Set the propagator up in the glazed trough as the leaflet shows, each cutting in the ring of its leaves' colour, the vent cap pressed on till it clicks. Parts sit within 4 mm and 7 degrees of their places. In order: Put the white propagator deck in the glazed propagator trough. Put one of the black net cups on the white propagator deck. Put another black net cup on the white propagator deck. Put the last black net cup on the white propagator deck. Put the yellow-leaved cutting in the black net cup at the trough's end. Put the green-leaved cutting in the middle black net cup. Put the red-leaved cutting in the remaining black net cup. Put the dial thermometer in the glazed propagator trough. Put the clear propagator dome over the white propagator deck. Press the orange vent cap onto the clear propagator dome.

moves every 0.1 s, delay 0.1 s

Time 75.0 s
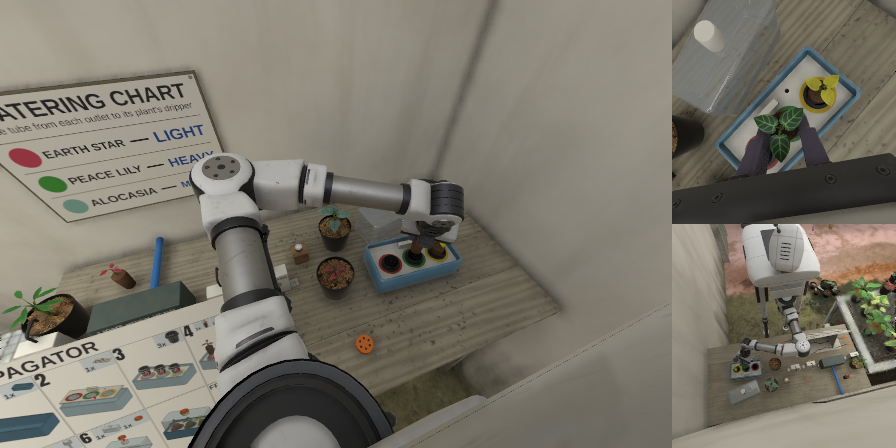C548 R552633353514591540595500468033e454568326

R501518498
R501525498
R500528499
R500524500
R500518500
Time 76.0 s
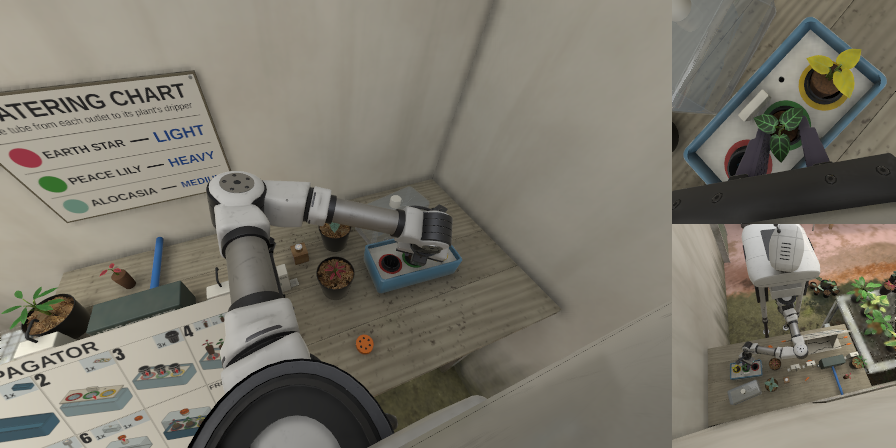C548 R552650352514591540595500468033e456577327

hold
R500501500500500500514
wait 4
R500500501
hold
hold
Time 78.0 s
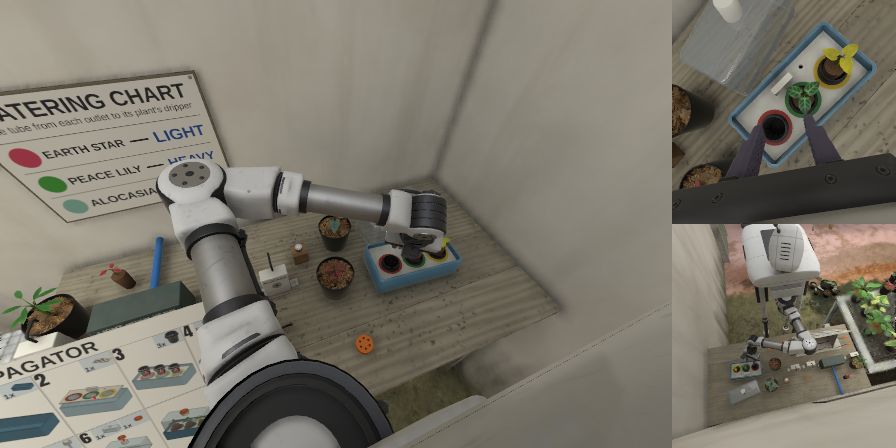C548 R539633346511591541596500473051e443566319

R443496500500483500500
R443497500500482500500
R442497500500481501500
R442497500500481501500
R443498500500481500500
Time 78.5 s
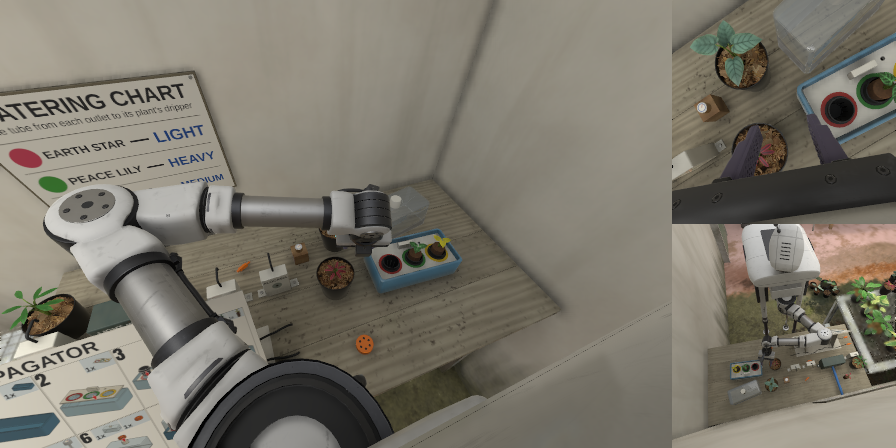C548 R508630346499591542600500504055e422564300

R442499499500481500500
R442499499500481501500
R443499500500481501500
R443500500499482500500
R442501499499482500500
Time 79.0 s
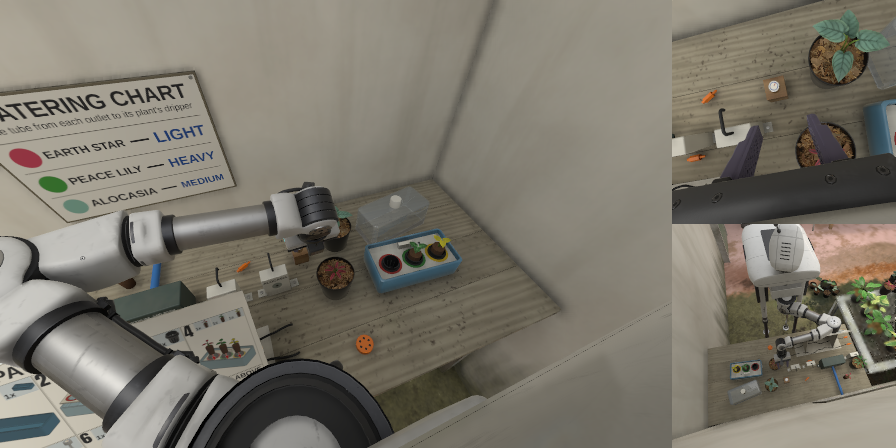C548 R477630345484591539592500539055e409563277

R443501499500481500500
R443501499500481501500
R443502498500481501500
R443503498500481500500
R443503498500481500500
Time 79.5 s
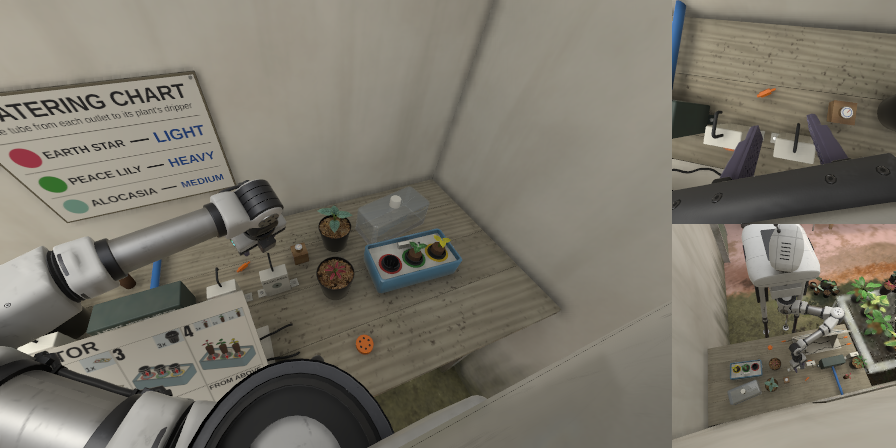C548 R446630344471591531573500568055e403564259

R444504498500481501500
R444505498500482501500
R444506499500482500500
R444507498500481500500
R445508498500481500500
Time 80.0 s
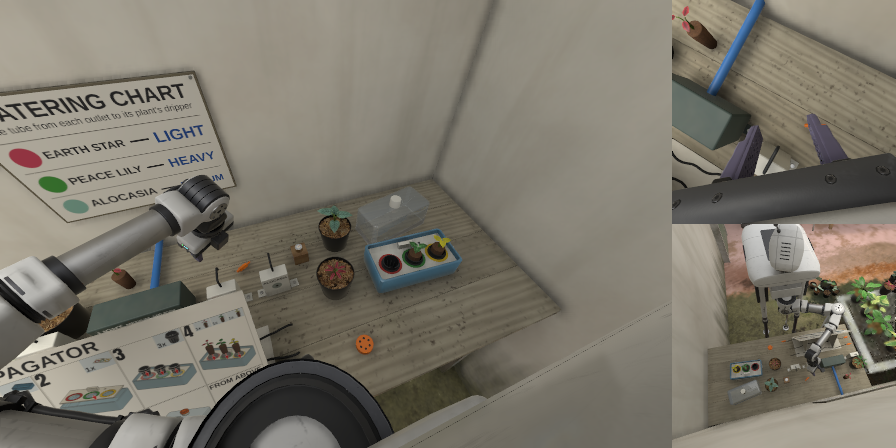C548 R415633343463591518545500589055e402566250

R446509499501482501500
R446511499501484501500
R450512499500488500500
R456512499500492500500
R468510499500496501500
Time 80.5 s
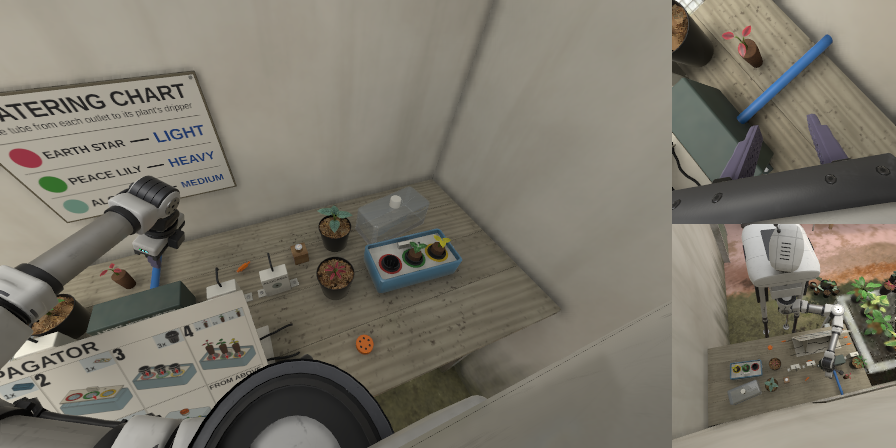C548 R385639342459591506515500599055e402571249

R481507500
R492503501
R497501501500500500500
R500500500
hold
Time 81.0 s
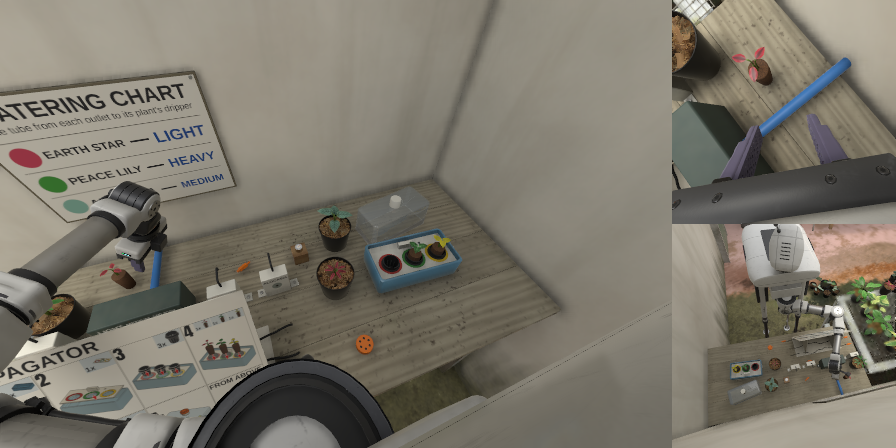C548 R375642342458591504511500599055e401573250

hold
B501506500
B502515500
B503524500
B503530500
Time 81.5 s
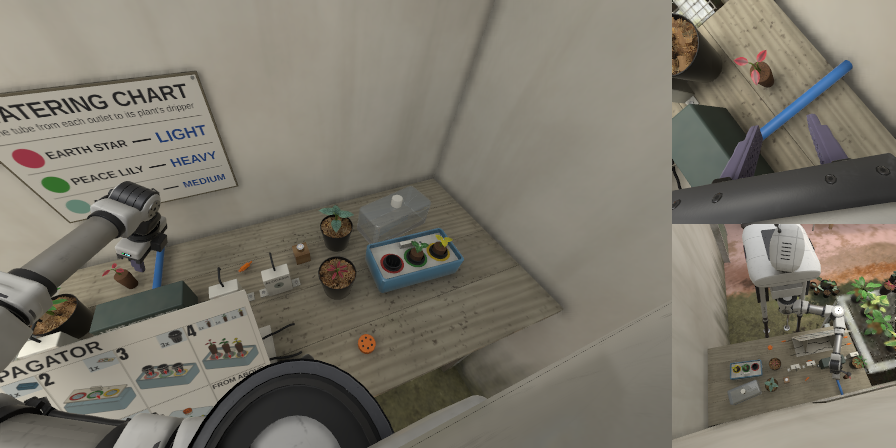C548 R375642342458591504511500599055e401573250

B503531500
B503528500
B503521500
B502511500
hold
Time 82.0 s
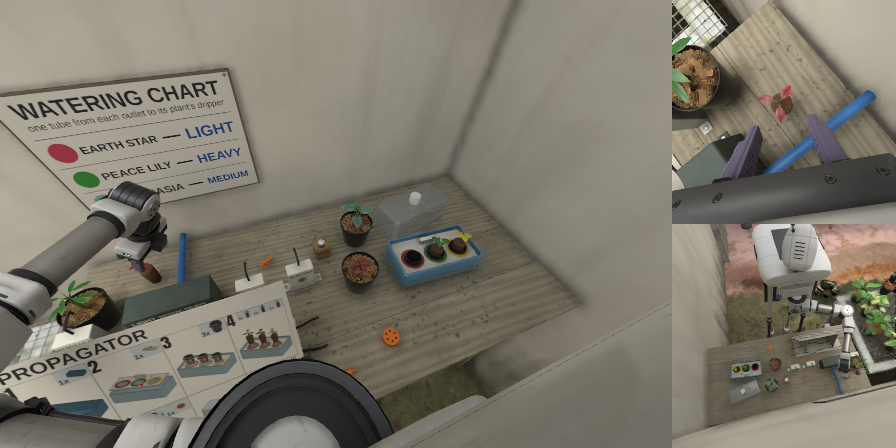C548 R375642342458591504511500599055e402573250

hold
hold
hold
hold
hold
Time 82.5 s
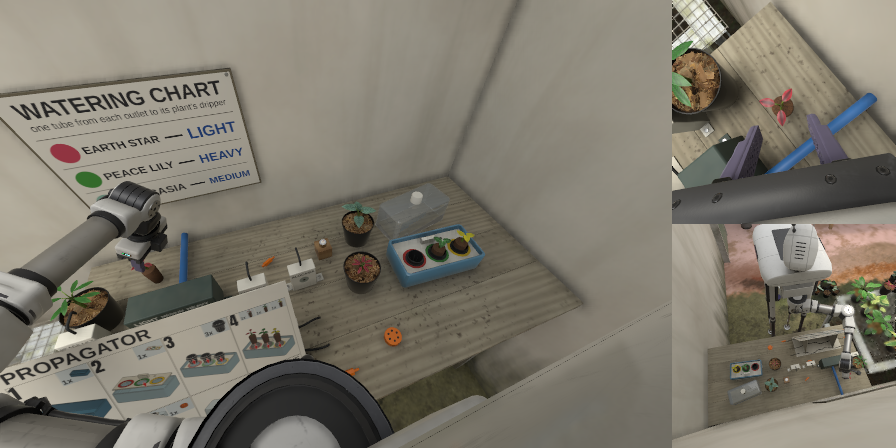C548 R375642342458591504511500599055e402573250

hold
Re501492501
Re502482504
Re503476505
Re504474506
Re504481505
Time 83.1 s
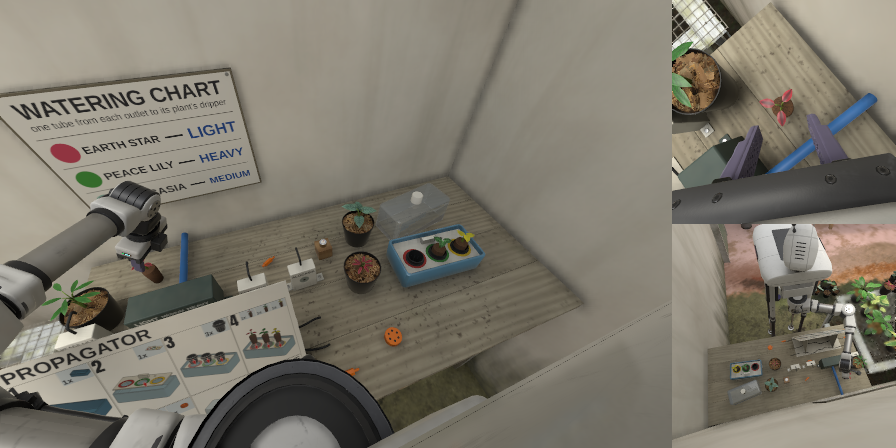C548 R375642342458591504511500599055e402566251

hold
hold
hold
R500500500
hold
R499502501500497500500
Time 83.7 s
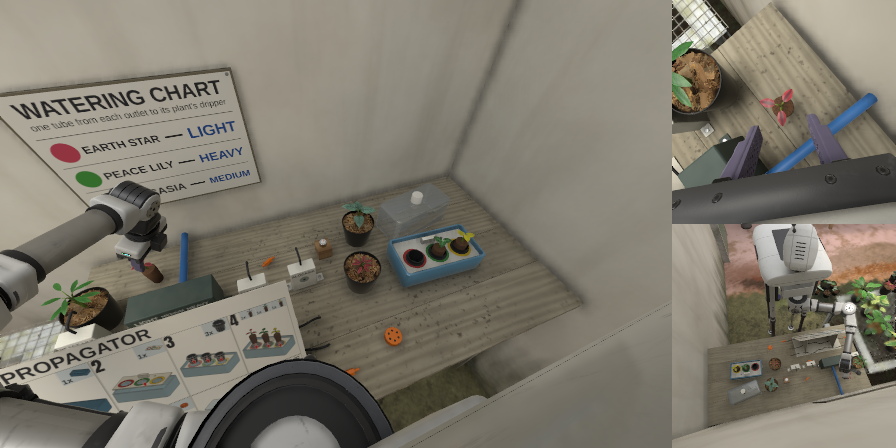C548 R375642342458591504511500599055e403561252

R497505503500490500500
R495511503500487500500
R492518501500490501500
R489522499500495501500
R489522499500498500500
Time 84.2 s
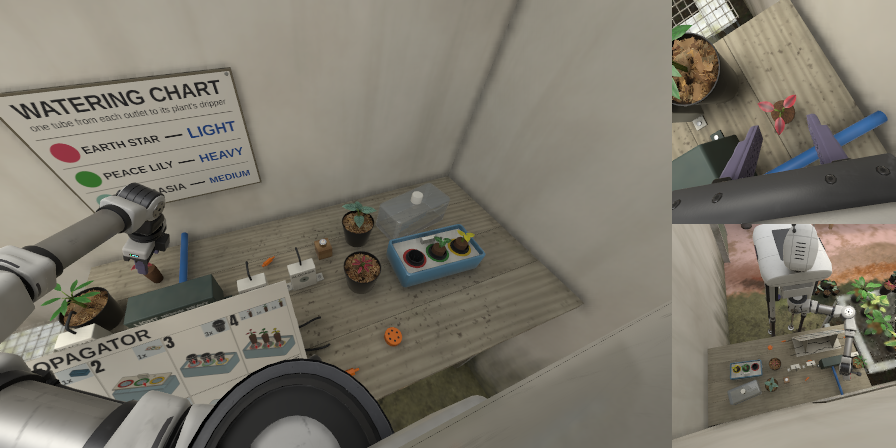C548 R372647342457590498496500600055e403565257

R491519500
R493515500
R496510500
hold
R500500500
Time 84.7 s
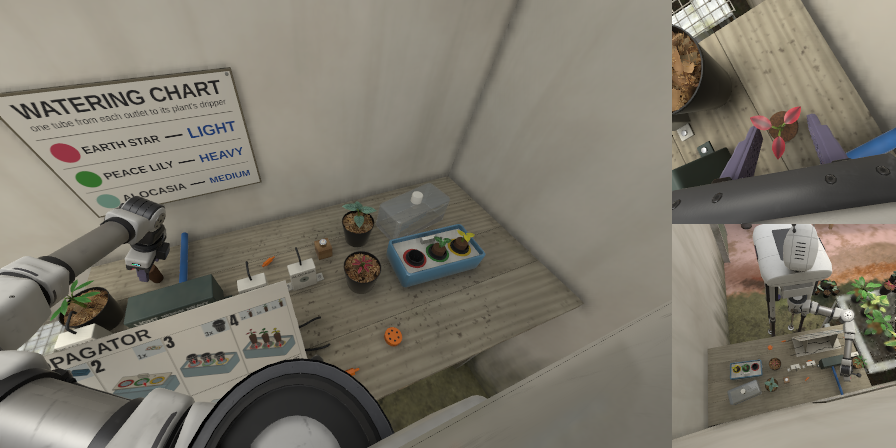C548 R369656342458591497495501600055e403571259

hold
hold
R500500500501500500474
hold
R500500500500500500500
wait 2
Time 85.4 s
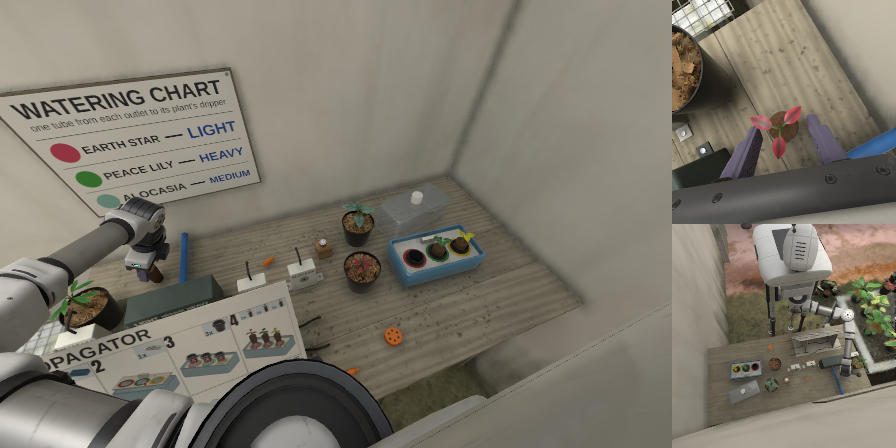C548 R369656342458591498495500600055e403571259

hold
hold
hold
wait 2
R500492500
R502482500
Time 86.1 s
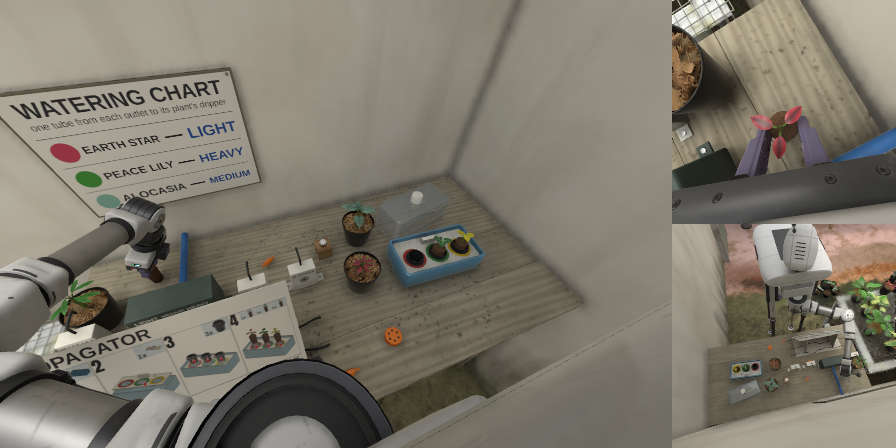C548 R369655342458591498495500600033e403571259

R511470500500502500500
R521462501500505500500
R533462502500509500500
R541467502499513500500
R546472502499516500500
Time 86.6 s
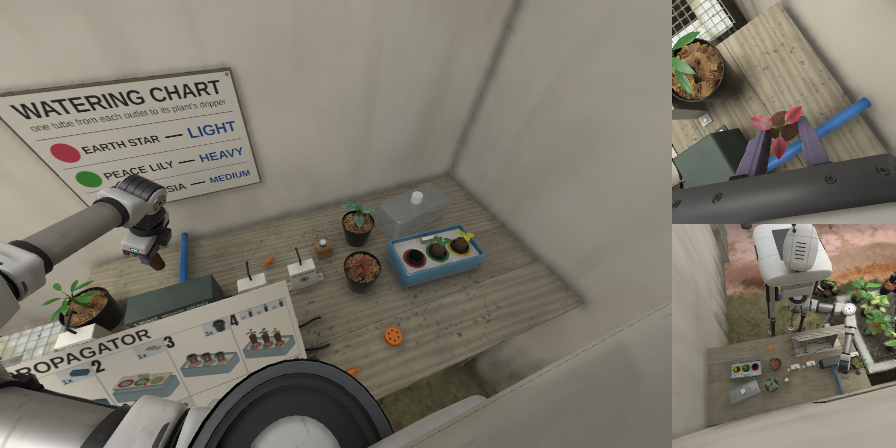C548 R380638343457590503505499600033e404561255

R550475503500517500500
R552479504500518499500
R553482504499518499500e501494496
R553485503499518500500e498504498
R554486503500518500500e499502501
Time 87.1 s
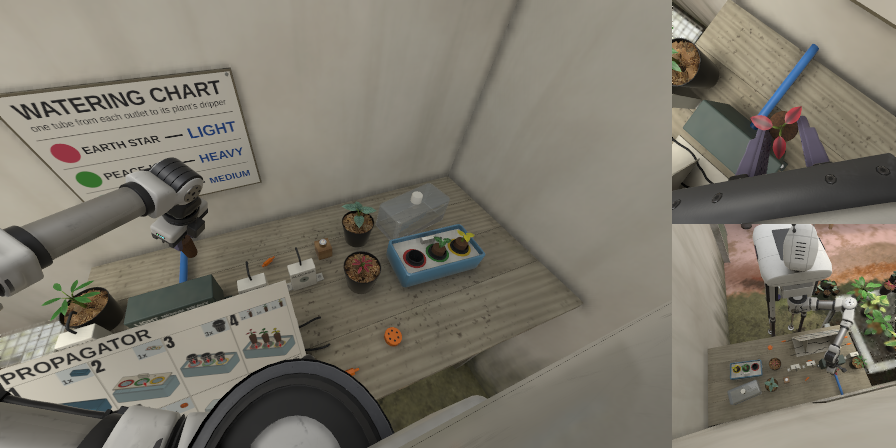C548 R407626345460590516537500593033e406552251

R554487504500518500500
R555489504500518500500
R556491504500518499500
R556492503500518499500
R556493503500518500500e502506521
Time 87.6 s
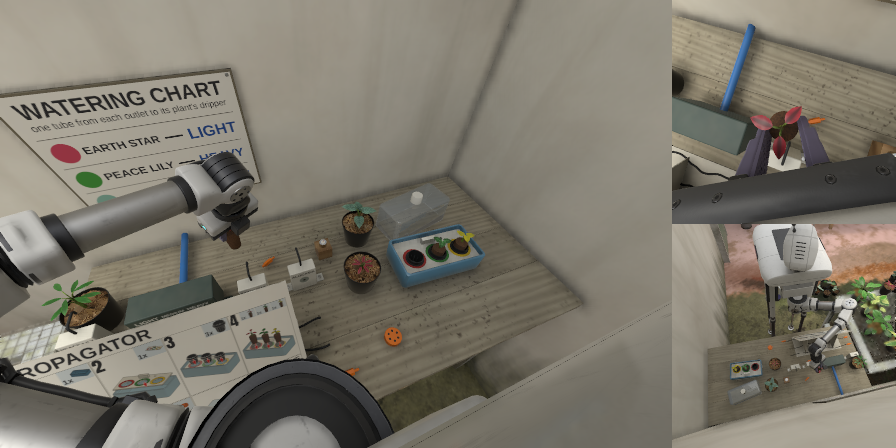C548 R437620347468590528566500575033e407550255

R556494503500518500500e500515525
R556496503499518499500e503510528
R556496503499518500500e508500532
R557498503500518500500
R557499502500518499500
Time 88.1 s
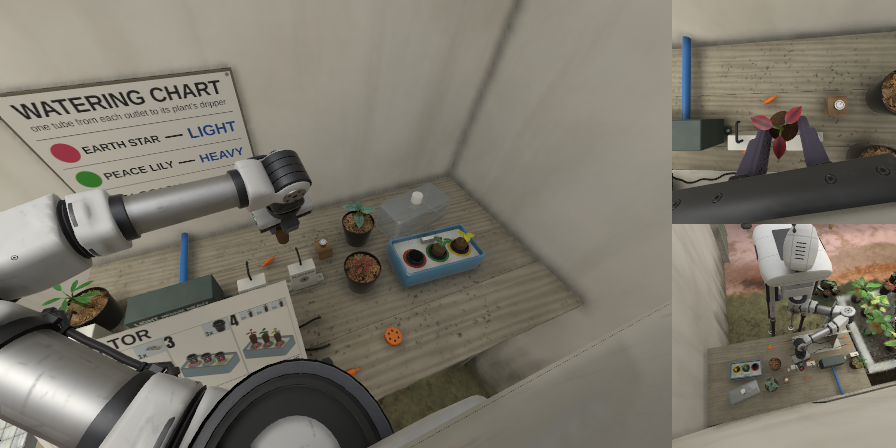C548 R468617349479591537587501549033e409553269

R556500502500518499500
R556501502500518500500
R557503502500518500500
R557505502500518500500
R557506502500518499500
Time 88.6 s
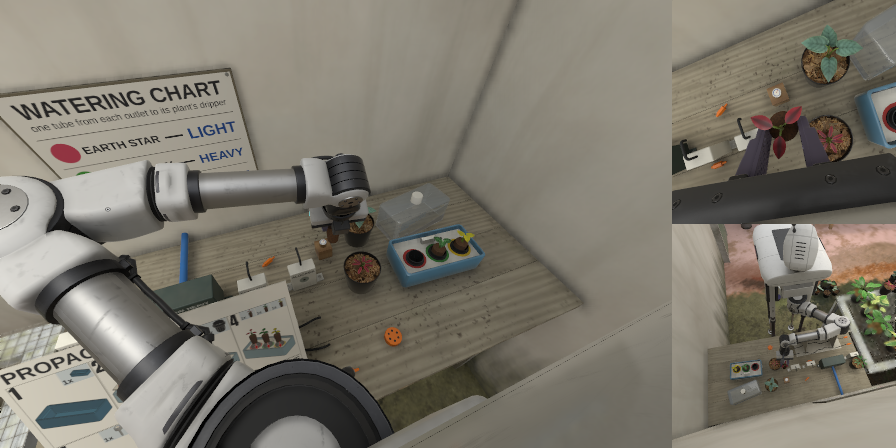C548 R499617350492591542599501517033e418552290

R556508502500518499500
R556510502500518499500
R556512501500518499500
R555514501500517500500
R553517501501515500500
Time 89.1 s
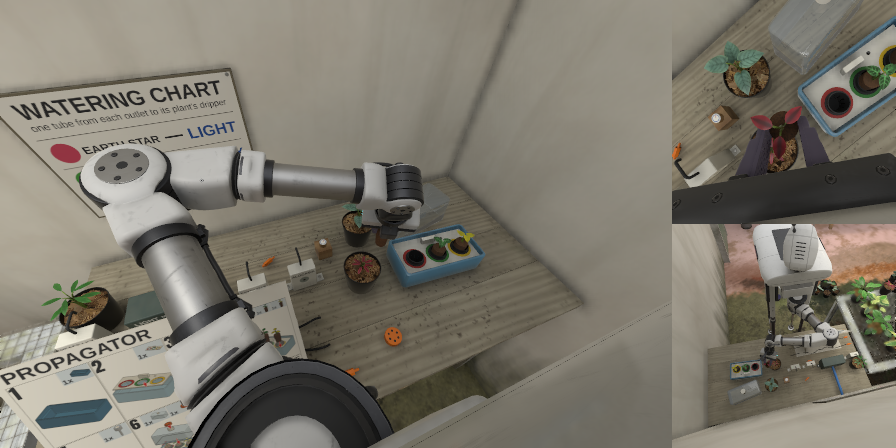C548 R529623351507591541599500483033e435555311

R549519501501511499500
R542519501500507499500
R529514501
R518510501500501500500
R508505500
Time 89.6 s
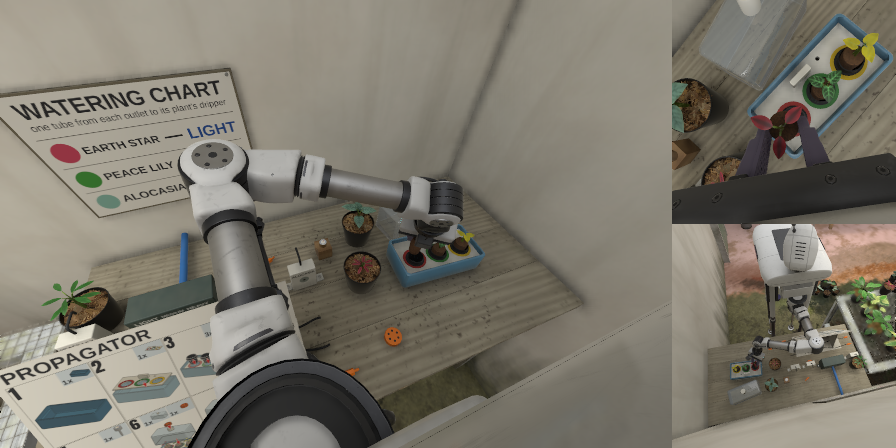C548 R551632351513591540595500469033e453561324

R502501500
hold
hold
R501509501
R501518501
R501525501
